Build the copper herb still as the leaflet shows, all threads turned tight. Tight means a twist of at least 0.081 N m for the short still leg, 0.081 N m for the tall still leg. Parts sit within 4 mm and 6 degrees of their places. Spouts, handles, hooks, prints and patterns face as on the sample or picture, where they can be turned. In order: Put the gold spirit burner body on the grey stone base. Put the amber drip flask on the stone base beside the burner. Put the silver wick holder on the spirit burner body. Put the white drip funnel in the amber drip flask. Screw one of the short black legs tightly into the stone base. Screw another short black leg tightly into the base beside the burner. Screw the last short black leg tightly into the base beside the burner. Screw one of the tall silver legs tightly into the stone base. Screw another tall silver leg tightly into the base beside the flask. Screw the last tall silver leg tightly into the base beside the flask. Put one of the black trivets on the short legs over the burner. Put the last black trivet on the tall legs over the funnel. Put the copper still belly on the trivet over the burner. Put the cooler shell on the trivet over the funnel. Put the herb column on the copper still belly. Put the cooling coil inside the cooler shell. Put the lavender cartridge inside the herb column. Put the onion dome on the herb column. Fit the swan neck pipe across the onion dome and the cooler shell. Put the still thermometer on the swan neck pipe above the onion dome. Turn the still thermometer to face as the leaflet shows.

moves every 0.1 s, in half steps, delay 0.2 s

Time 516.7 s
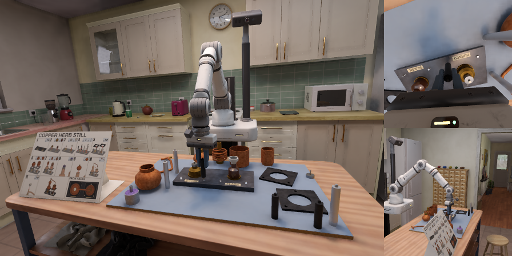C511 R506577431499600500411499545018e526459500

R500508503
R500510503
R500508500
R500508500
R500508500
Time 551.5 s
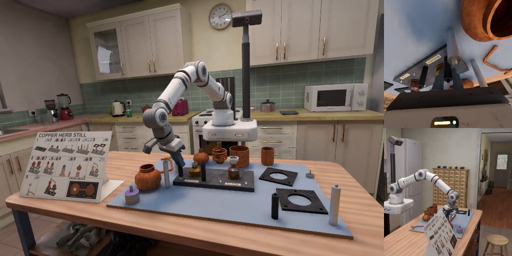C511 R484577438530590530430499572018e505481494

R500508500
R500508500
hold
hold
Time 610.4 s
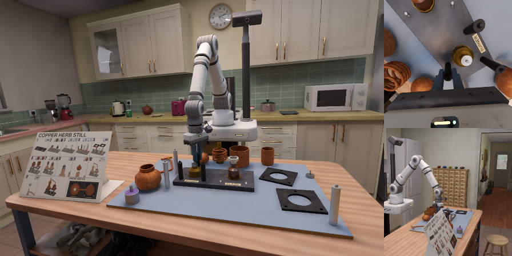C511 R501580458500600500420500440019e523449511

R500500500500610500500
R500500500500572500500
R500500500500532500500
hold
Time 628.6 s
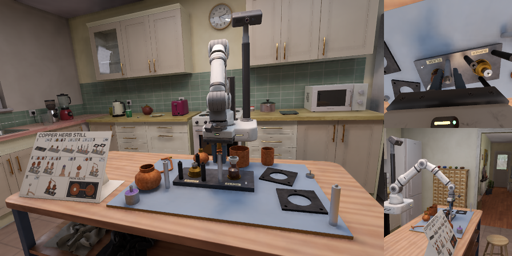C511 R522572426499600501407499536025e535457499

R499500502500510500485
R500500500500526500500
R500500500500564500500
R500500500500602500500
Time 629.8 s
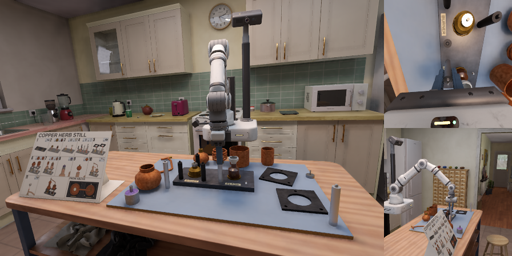C511 R522572426500600501520499598018e535457499

R499498502502628501500
R499498502502626501500
R500498503502626501500
R500498503502626501500
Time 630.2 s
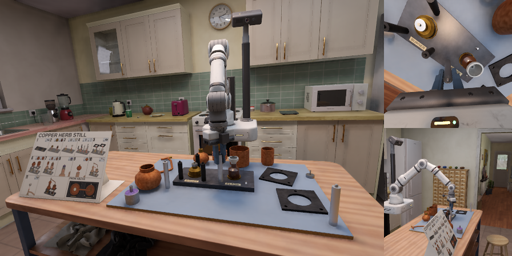C511 R522572426500600500594500535018e535458499

R500498503500628500500
R500498503500628500500
R500498503500626500500
R500498503500626500500
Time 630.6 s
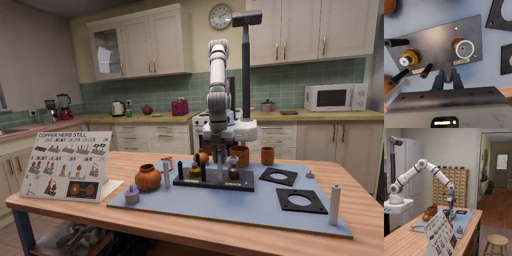C511 R522572426500600500586500448018e535457499

R502498501500628500500
R502498501500628500500
R502498501500626500500
R502498501500626500500
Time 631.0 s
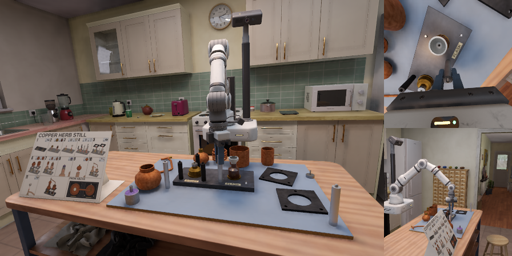C511 R522572426499600500513500401018e535457499

R502498501500626500500
R502498501500628500500
R502498501500628500500
R500498500500618500500
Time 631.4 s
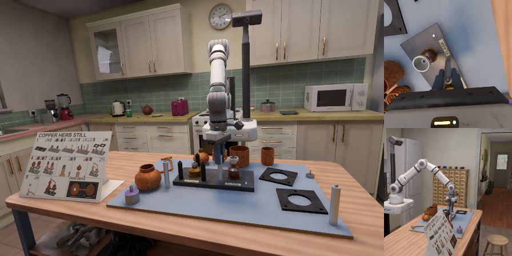C511 R522572426499600500431500428018e535457499

R500498500500576500500
R500496500500532500500
hold
hold
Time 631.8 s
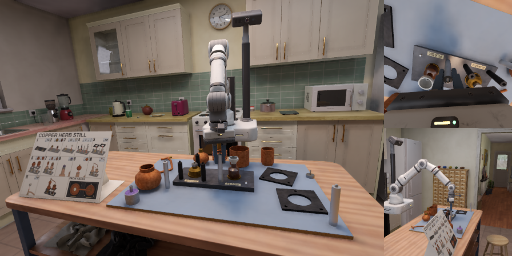C511 R522572426499600501400500496018e535458499

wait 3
R500494500
hold
hold
R500494500500490500510
R500494500500474500507
R500494500500436500500
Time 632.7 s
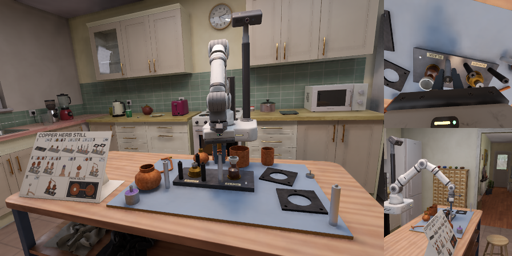C511 R522572426500600501400500499018e535458499

R502494501500398500500
R500500503501378498500
R499502502501374498500
R499502502500374500500
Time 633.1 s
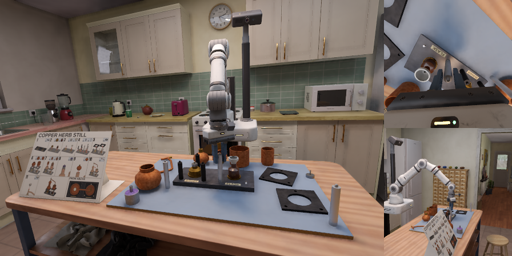C511 R522571426499600500414500449025e535457499

R502500501500372500500
R502498501500372500500
R500500500500374500500
R500500500500374500500
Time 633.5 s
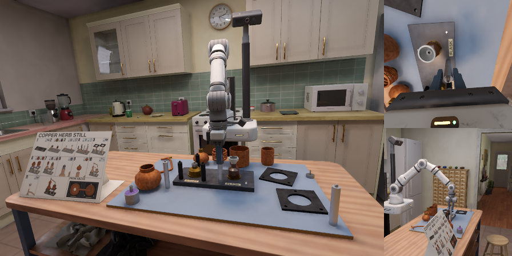C511 R522571426500600501487501401025e535457499

R500500500500372500500
R500498500500372500500
R499500502500374500500
R500500500500374500500
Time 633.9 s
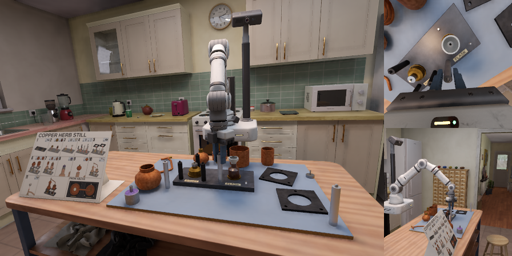C511 R522571426500600500570501428025e535457499

R500500500500374500500
R500498500500374500500
R500498500500372500500
R500500500500372500500
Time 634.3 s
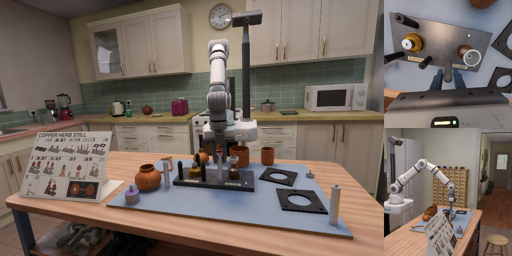C511 R522571426500600500600500509025e535457499

R500500500500374500500
R500500500500374500500
R500498500500374500500
R500500503500372500500
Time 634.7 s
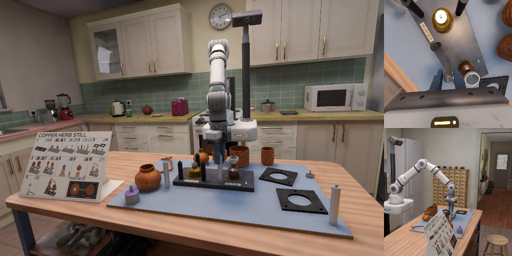C511 R522571426500600500555500584025e535457499

R500500503500372500500
R500500500500374500500
R500498500500374500500
R500500500500374500500
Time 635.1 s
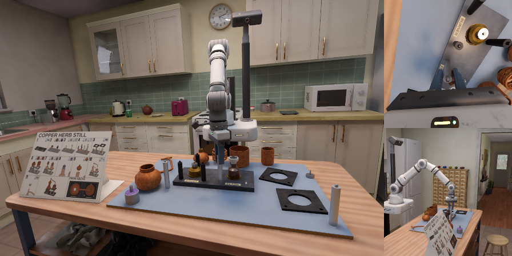C511 R522571426500600501468499595025e535457499

R500500500500382500500
R500500500500422500500
hold
hold
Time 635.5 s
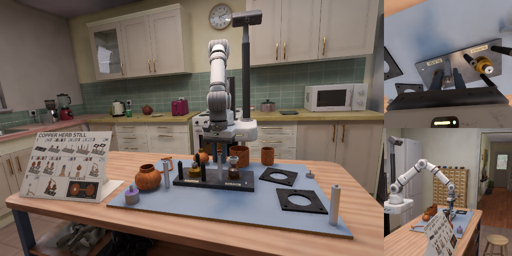C511 R522571426499600501408499540025e535457499

hold
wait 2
R500502500
hold
hold
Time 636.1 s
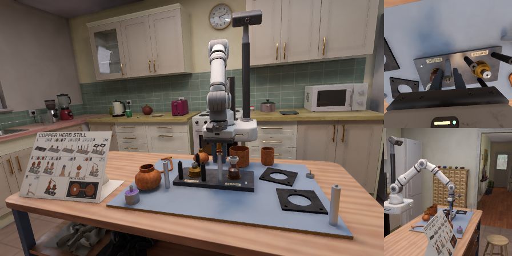C511 R522571426499600501406499534025e535457499

hold
R500500503500508500485
R502500501500524500500
R500498500500564500500
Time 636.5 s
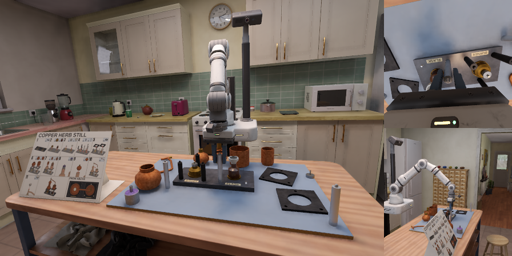C511 R522572426499600501406499535025e535458499

R500498500500602500500
R500498500500622500500
R498498499500626500500
R497498500500628500500
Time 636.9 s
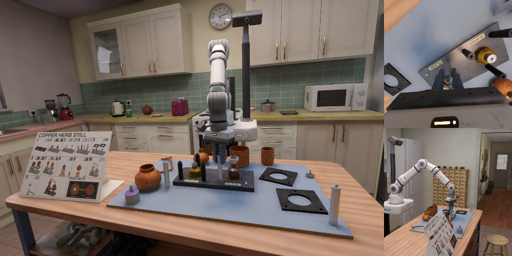C511 R522572426500600501436499577018e535458499

R497498500499628502500
R499498502500626500500
R499498502502626501500
R499498502502626501500
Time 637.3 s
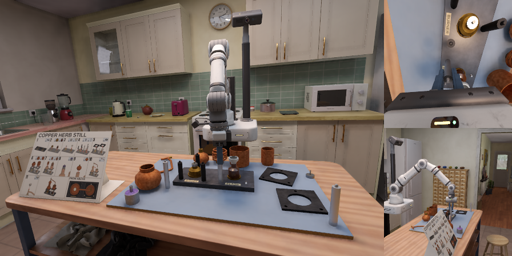C511 R523572426500600500520500598018e535457499

R498498503502628501500
R498498503502628501500
R498498503502626501500
R499498504502626501500
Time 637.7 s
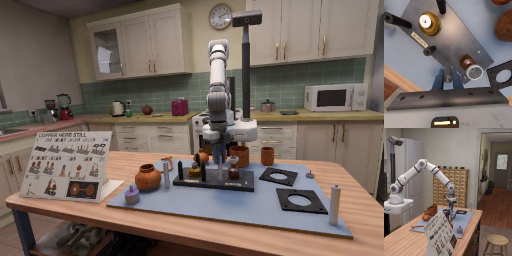C511 R522572426500600500589500545018e535457499

R500498503502626501500
R500498503502628501500
R500498503500628500500
R500498503500626500500
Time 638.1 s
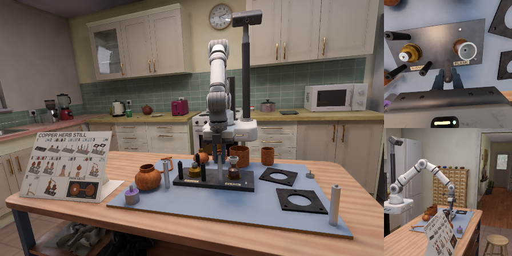C511 R522572426500600500591500459018e535457499

R500498503501626498500
R500496503501626498500
R503496502500628500500
R502496501500628500500
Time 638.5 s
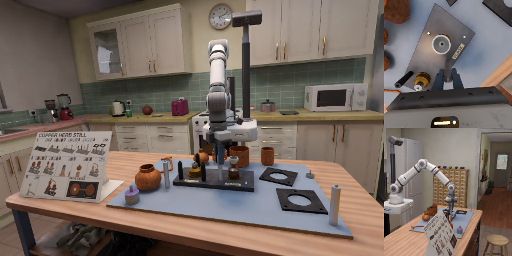C511 R522572426500600500524500403018e535457499

R502496501500626500500
R502496501500626500500
R502496501500628500500
R502496501500628500500
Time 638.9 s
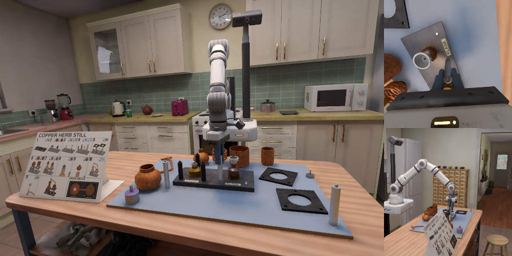C511 R522572426499600500439500421018e535458499

R500496500500618500500
R500496500500576500500
R500496500500532500500
hold
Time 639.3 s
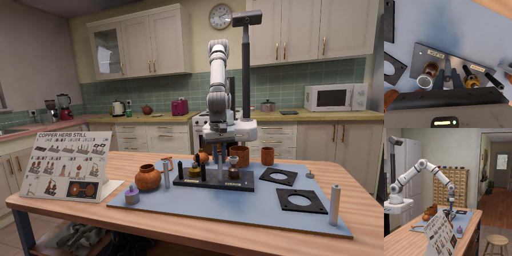C511 R522572426500600501400500493018e535458499

hold
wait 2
R500496500500490500510
R500496500500474500507
R500496500500438500500
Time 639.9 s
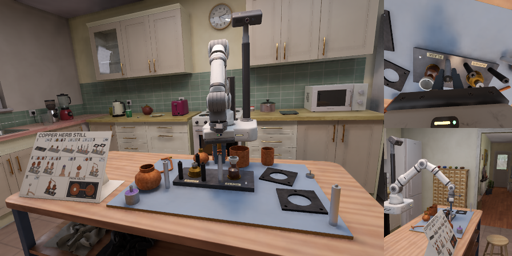C511 R522572426500600501400500499018e535458499

R502500501500406500500
R500502500500388500500
R500500500500384500500
R499500502500384500500
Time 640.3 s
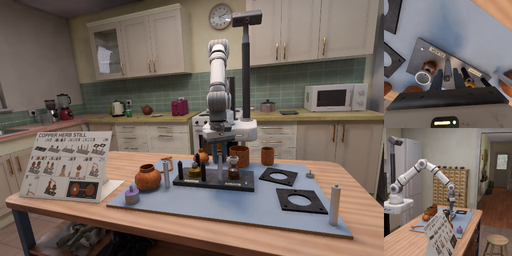C511 R522572426499600500408500461025e535457499

R500500503501384498500
R502500501501384498500
R500500500500382500500
R500500500500382500500
